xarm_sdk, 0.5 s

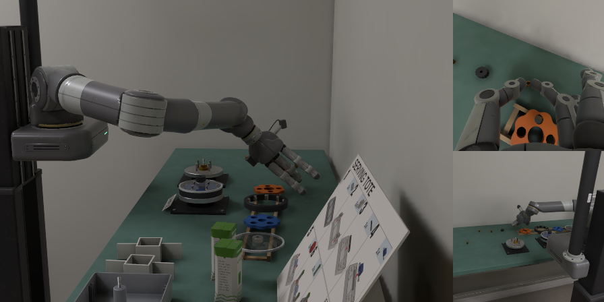R 729 128 48, 69 19 -70, 32 -95 6, 7, tips 0 -17 175, 30 106 171, 0 14 178, -30 105 171. Base. Camera 596 -1632 519, -4 98 -22, 100 4 0
arm.set_servo_cartesian([728.6, 128.3, 48.5, 175.0, -45.1, 22.2])
arm.set_gripper_position(39)
arm.move_thumb(0.0, -16.7, 175.1)
arm.move_index(30.3, 106.4, 170.9)
arm.move_middle(0.0, 13.6, 177.6)
arm.move_ring(-30.3, 105.1, 171.3)
base.move(0.0, 0.0, 0.0)

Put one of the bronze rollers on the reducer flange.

arm.set_servo_cartesian([669.8, 144.9, 66.0, 175.5, -45.1, 44.3])
arm.set_gripper_position(0)
arm.move_thumb(0.0, -10.2, 172.6)
arm.move_index(30.3, 95.4, 175.7)
arm.move_middle(0.0, 2.7, 173.1)
arm.move_ring(-30.3, 97.1, 175.8)
base.move(-0.2, 0.0, 0.0)
